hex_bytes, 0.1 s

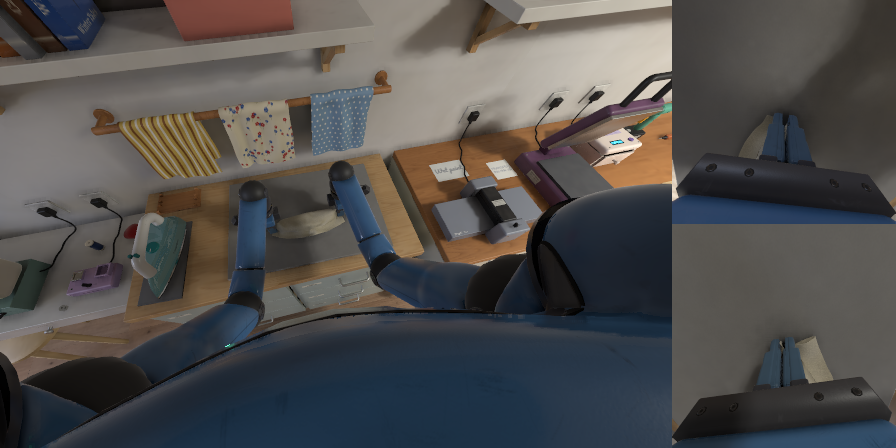R 15 749 462, 0 100 0, 28 0 -96, 7. L -238 749 388, 0 100 0, -28 0 96, 7. Base. Camera 1629, 0 88 48, 100 0 0

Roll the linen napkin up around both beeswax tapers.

800800800800800800F2A800800800800800800F46800800800
